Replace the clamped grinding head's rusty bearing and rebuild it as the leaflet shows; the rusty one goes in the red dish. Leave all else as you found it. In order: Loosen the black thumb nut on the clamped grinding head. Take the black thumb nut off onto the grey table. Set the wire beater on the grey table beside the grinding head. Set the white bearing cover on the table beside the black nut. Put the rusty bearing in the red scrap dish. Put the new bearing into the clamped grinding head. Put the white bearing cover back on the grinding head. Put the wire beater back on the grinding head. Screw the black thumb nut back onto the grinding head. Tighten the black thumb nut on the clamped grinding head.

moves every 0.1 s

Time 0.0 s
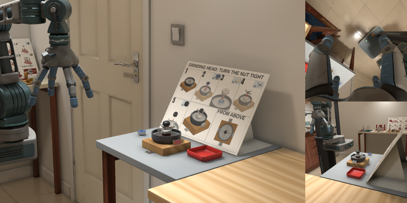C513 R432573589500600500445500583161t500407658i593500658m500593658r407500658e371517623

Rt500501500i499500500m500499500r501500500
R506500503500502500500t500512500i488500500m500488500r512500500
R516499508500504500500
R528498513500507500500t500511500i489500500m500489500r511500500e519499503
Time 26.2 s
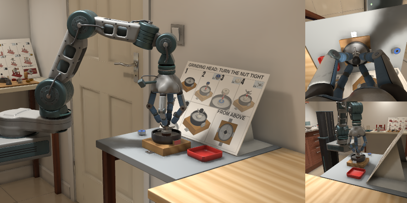C513 R513602632500600500537500593033t500474657i526500657m500526657r474500657e443522640

R500500501500556500500
R500500499500556500500
R500500500500556500500
R500500500500555500500
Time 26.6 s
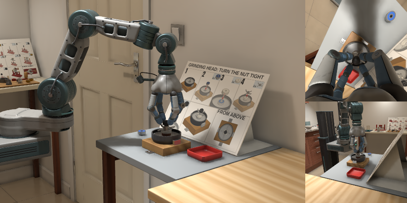C513 R513602632500600500593500537033t500474657i526500657m500526657r474500657e443521644

R499500500500555500500
R500500500500556500500
R500500501500556500500
R500501500500556500500
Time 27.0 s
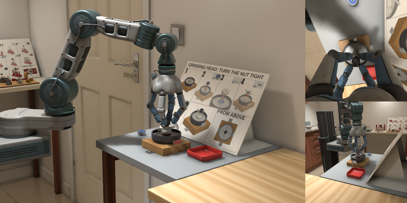C513 R513602632500600500595500467033t500474657i526500657m500526657r474500657e444521647

R500501500500556500500
R500501500500555500500
R500501500500555499500
R500501500500556499500
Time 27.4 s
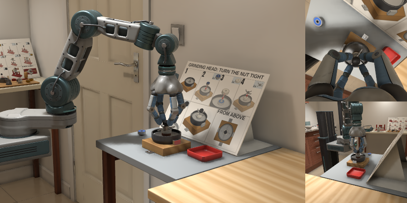C513 R513603632500600500542500409033t500474657i526500657m500526657r474500657e445522650

R500501500500556500500
R500501500500556500500
R500501500500556500500
R500501500500556500500
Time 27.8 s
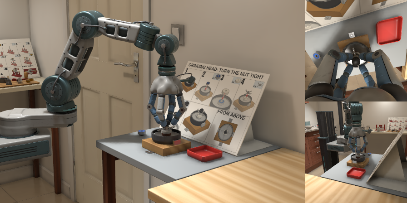C513 R513603632500600500453500412033t500474657i526500657m500526657r474500657e446523653

R500501500500555500500
R500501500500555500500
R500500500500556500500
R500500500500556500500
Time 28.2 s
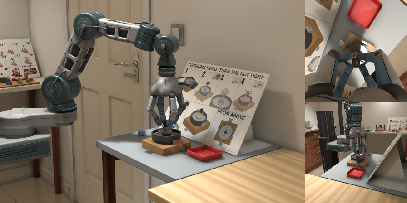C513 R513604632500600500404500473033t500474657i526500657m500526657r474500657e446524655

R500500500499552500500
R500500500499533500500
R500500501500513500500
hold
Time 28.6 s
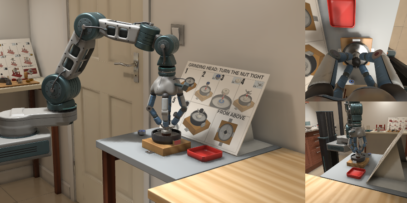C513 R513604632500600500401500513033t500474657i526500657m500526657r474500657e447524656

hold
Rt500505500i496500500m500496500r504500500
hold
Rt500505500i496500500m500496500r504500500
Rt500505500i496500500m500495500r504500500
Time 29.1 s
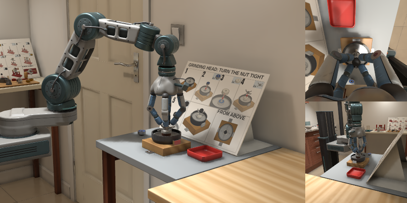C513 R513604632500600500401500512024t500479658i522500657m500522657r478500657e447524656

Rt500505500i496500500r504500500
Rt500500499i498500500m500500501r504500500
Rt500502499m500498499r501500500
Rt500508496i490500495m500489495r508500496
Rt500514494i482500491m500481490r516500491
Rt500517492i477500487m500476487r522500488
R499499500500496500500t500516492i478500488
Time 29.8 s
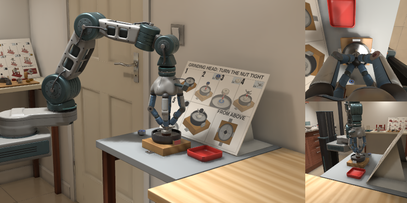C513 R513604632500600500401500512020t500481657i520500657m500520657r481500657e447524656

R499499500500477500500r520500489
R499499500500457500500m500478488e498496494
R500499500500447500500
R500498500500444500500
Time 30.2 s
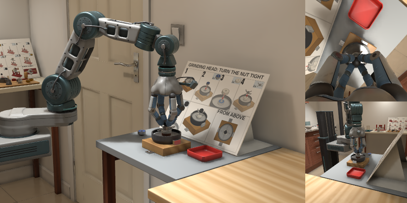C513 R513604632500600500408500462020t500481657i520500657m500520657r481500657e446523655

R499498500500444500500
R500498500500444500500
R500497499500444500500
R500497499500444500500
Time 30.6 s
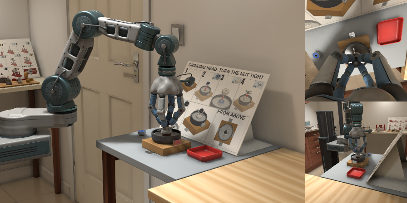C513 R513604632500600500474500403020t500481657i520500657m500520657r481500657e446522653

R500498499500444500500
R500498499500444500500
R500497499500444500500
R500497499501444500500
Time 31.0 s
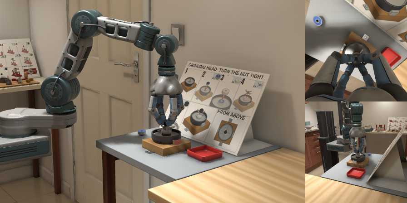C513 R513604632500600500552500415020t500481657i520500657m500520657r481500657e445522650

R500498500501445500500
R501498500500445500500
R501497500500444500500
R501497500500444500500
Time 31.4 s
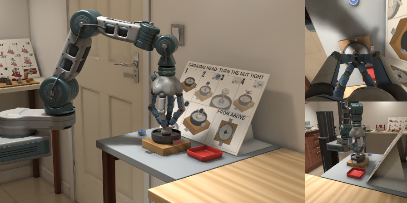C513 R513604632499600500598501478020t500481657i520500657m500520657r481500657e445521647

R501498500500444499500e496500489
R501498500500444499500
R501497500500444500500
R501498500500444500500
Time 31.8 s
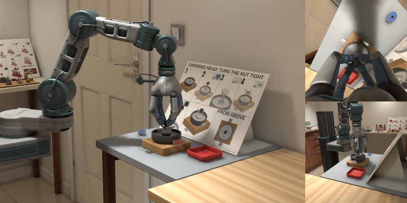C513 R513604632500600500588500547020t500481657i520500657m500520657r481500657e444522643

R500498500500444500500
R500497500500444500500
R500498500500444500500
R500498501500444500500
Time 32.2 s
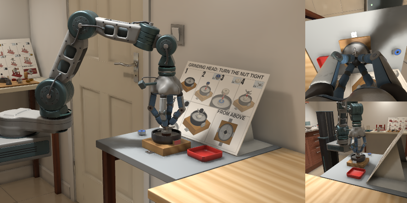C513 R513603632500600500526500596020t500481657i520500657m500520657r481500657e443522640

R500498501500444500500
R500498501500444500500
R500498501500444500500
R500498500500444500500
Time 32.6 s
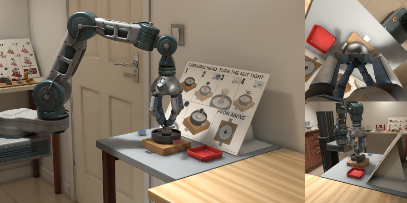C513 R513603632500600500448500586020t500481657i520500657m500520657r481500657e443522638

R500497500500444500500
R499497500501448500500
R499498500501467500500
R499498500500487499500
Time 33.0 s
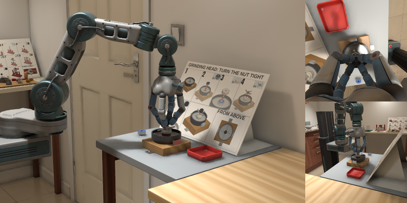C513 R513603632500600500405500532020t500481657i520500657m500520657r481500657e443523636

hold
hold
R500497500t500511495i484500492m500483491r516500492
R500496500t500504499i494500498m500494498r505500498
R499495500t500499500i501500500m500501500r499500500
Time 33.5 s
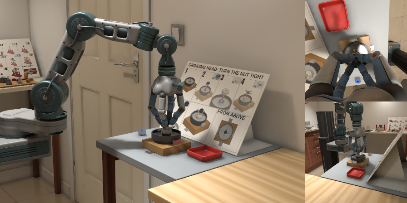C513 R513603632500600500405500531021t500481658i520500657m500521658r480500657e442523636

R499494500500504500500t500497500i503500500m500503500r497500500
R500495500500523500500t500495499i505500499m500505499r495500499
R500499500500543500500t500493500i506500500m500505500r494500500
R500501501500553500500t500495500i504500500r496500500
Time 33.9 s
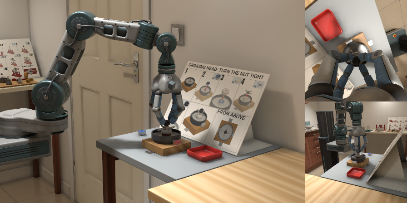C513 R513602632500600500426500567032t500474657i525500657m500526657r475500657e442522637

R499500500500555500500
R499500500500556500500
R500501500500556500500
R501500501500556500500
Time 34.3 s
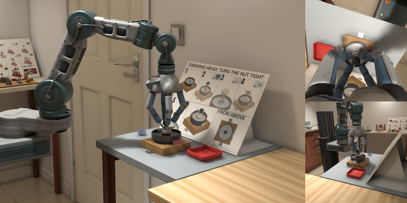C513 R513602632500600500497500600034t500473657i526500657m500526658r474500657e442522640

R500500501501556500500
R500500500501556500500
R500500499500556500500e502500503
R500500500500555501500
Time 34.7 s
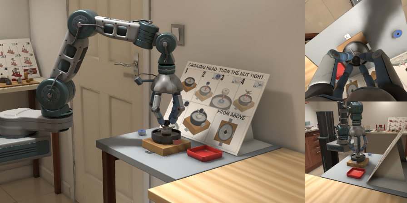C513 R513602632500600500571500571034t500473657i526500657m500526658r474500657e443521642

R500500500500555500500
R500500501500556500500
R500500501500556500500
R500500500500556500500
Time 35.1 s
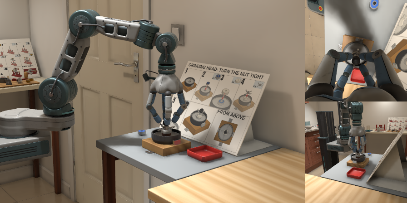C513 R513602632500600500600500497034t500473657i526500657m500526658r474500657e444521645

R500501500500556500500
R499501500500556500500
R500501499500555500500
R500501500500555500500
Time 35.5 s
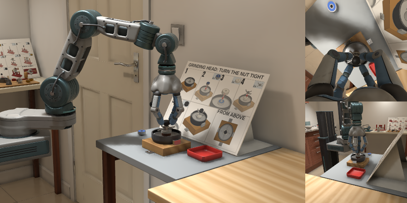C513 R513602632500600500567500426034t500473657i526500657m500526658r474500657e445522648

R500501500500556500500
R500500500500556499500
R500501500500556499500
R500501500500556500500
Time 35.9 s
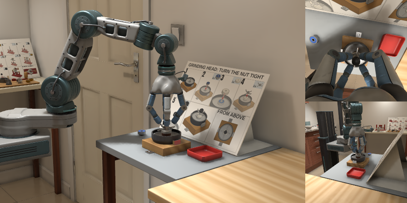C513 R513603632500600500492500400034t500473657i526500657m500527658r474500657e445522651

R500501500500555500500
R500501500500555500500
R500501500500556500500
R500501500500556500500
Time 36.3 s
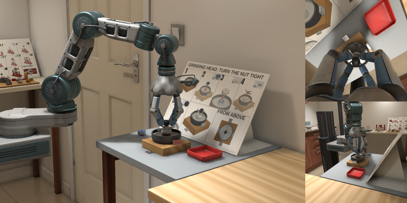C513 R513603632500600500422500437034t500473657i526500657m500527658r474500657e446523654

R500500500500556500500
R500500501500556500500
R500500500500552500500
R500500500500533500500
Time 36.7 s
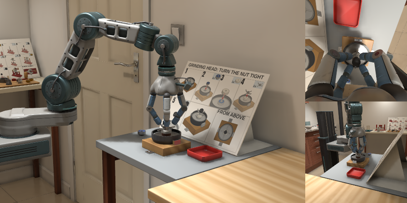C513 R513603632500600500400500507034t500473657i526500657m500527658r474500657e446524656

R500500500500513500500
hold
hold
Rt500505500i496500500m500495500r504500500
hold
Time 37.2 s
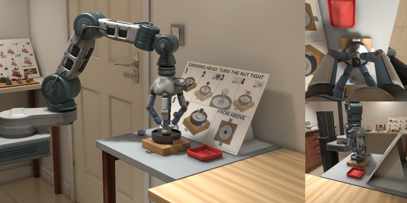C513 R513603632500600500401500512033t500474658i526500657m500526658r474500657e446524656

Rt500505500i496500500m500495500
Rt500505500i496500500m500494500r504500501
Rt500505500i496500500m500494500r504500501
Rt500503500i496500500m500500499r504500500
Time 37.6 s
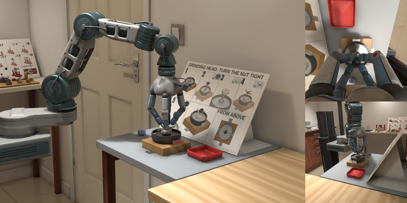C513 R513603632500600500401500512023t500480658i521500658m500521659r479500658e446524656

Rt500503498i496500498m500494497r504500498
Rt500509495i488500494m500485492r512500493
Rt500514492i480500489m500477488r520500489
Rt500515492i478500488m500475487r522500488
R499499500500496500500
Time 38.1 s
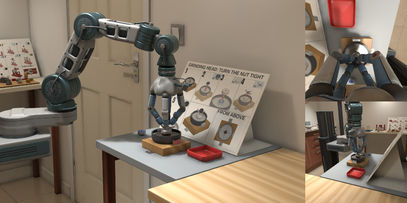C513 R513604632500600500401500512020t500481657i520500657m500520657r480500657e447524656

R499499500500477500500i480500489
R500499500500457500500
R500498500500447500500
R500498500500445500500
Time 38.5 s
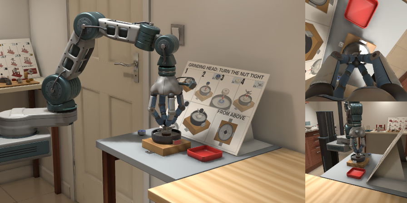C513 R513604632500600500404500471020t500481657i520500657m500520657r481500657e446523655

R500498500500444500500e497496492
R500497500500444499500
R500497499500444499500
R500497500500444500500
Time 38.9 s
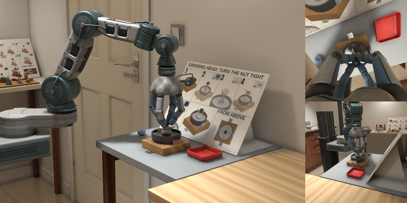C513 R513603632500600500464500407020t500481657i520500657m500520658r481500657e445522652

R500497499500444500500
R500497499500444500500
R500497500500444500500
R500497500500444500500
